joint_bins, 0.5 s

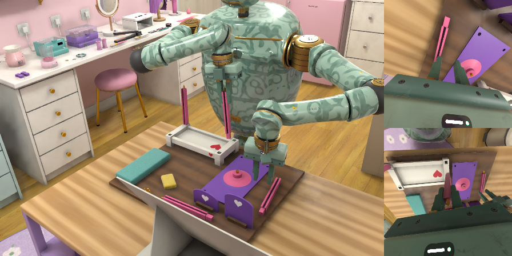R joints 98 0 -71 118 -140 130 57, 320 81 987, 8 14 -99, -20 97 12, 15. L joints 95 62 -91 114 118 -101 96, 454 298 843, -4 -6 -100, 24 -97 5, 30. Torso joints 230. Base. Camera 1234 686 1501, -67 -56 -49, -61 79 -5

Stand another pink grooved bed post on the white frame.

131 102 115 106 138 134 169 0 121 136 127 132 112 130 112 70 128 128 128 128
